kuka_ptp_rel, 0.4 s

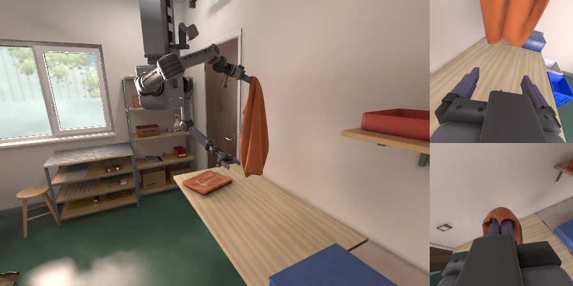R joints 104 39 -78 112 -59 -27 130, 601 -40 1595, 79 42 -44, 47 -88 0, 7. L joints -10 13 -24 83 -9 7 3, 471 67 1033, 81 -52 -27, -55 -84 -2, 94. Torso joints 743. Base. Camera 785 -1273 1587, -31 91 -27, 95 31 -2

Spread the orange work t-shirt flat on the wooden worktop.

R: PTP_REL {A1 3.59, A2 -10.52, A3 -0.41, A4 -7.53, A5 -7.59, A6 -3.79, A7 8.56}
R: GRIP(6.1)
L: PTP_REL {A1 -3.79, A2 -6.96, A3 0.92, A4 2.79, A5 10.10, A6 -0.45, A7 -3.59}
